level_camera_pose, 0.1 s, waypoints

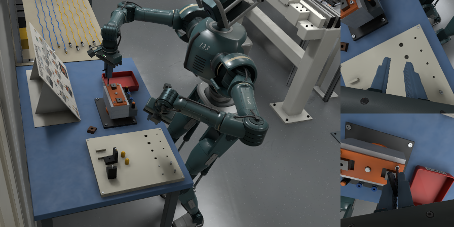R -137 1002 1389, 0 100 0, -75 0 66, 5. L 70 999 1123, -17 88 45, 91 31 -26, 24. Base. Camera 1155, 9 65 76, 99 -13 0
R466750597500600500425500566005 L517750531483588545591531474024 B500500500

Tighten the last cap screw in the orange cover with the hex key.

R466751597500600500456500590000 L517750531483587545592531475024
